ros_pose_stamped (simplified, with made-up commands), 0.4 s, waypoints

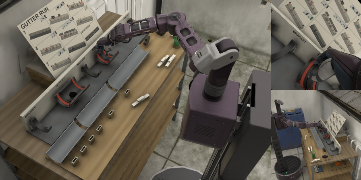R 605 -379 111, 6 -1 -100, 98 -20 6, 19, tips 13 17 105, 13 61 105, 5 36 62, -8 34 56, -18 33 50. Base. Camera 127 654 1116, 18 -63 -75, -96 -29 2
pose: {position: {x: 0.6050, y: -0.3788, z: 0.1110}, orientation: {x: 0.773, y: 0.634, z: 0.019, w: 0.025}}
gripper: {position: 0.0189}
thumb: {thumb_x: 0.0129, thumb_y: 0.0173, thumb_z: 0.1049}
index: {index_x: 0.0129, index_y: 0.0613, index_z: 0.1053}
middle: {middle_x: 0.0050, middle_y: 0.0363, middle_z: 0.0625}
ring: {ring_x: -0.0080, ring_y: 0.0340, ring_z: 0.0558}
little: {little_x: -0.0178, little_y: 0.0328, little_z: 0.0502}
base: {forward: 0.0000, left: 0.0000, turn_left: 0.000}

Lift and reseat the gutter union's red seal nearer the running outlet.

pose: {position: {x: 0.6049, y: -0.3786, z: 0.1183}, orientation: {x: 0.773, y: 0.634, z: 0.019, w: 0.025}}
gripper: {position: 0.0608}
thumb: {thumb_x: 0.0129, thumb_y: -0.0107, thumb_z: 0.1029}
index: {index_x: 0.0128, index_y: 0.0891, index_z: 0.1038}
middle: {middle_x: 0.0049, middle_y: 0.0363, middle_z: 0.0627}
ring: {ring_x: -0.0081, ring_y: 0.0334, ring_z: 0.0557}
little: {little_x: -0.0177, little_y: 0.0329, little_z: 0.0503}
base: {forward: -0.0001, left: 0.0000, turn_left: 0.001}
